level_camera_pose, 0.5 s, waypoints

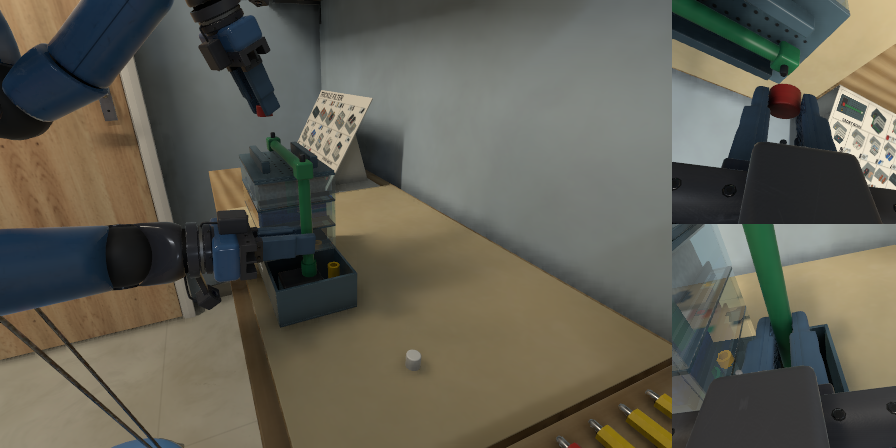R -50 223 428, 93 11 36, 36 0 -93, 15. L -120 55 591, 30 90 30, -70 -1 72, 25. Base. Camera 347, -1 42 91, 100 2 0
R488556357593511536536500407015 L470514398530590530430499572025 B500500500

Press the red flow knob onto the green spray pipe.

R488557357592514536537500407000 L485511367537591519455500589000 B501500500
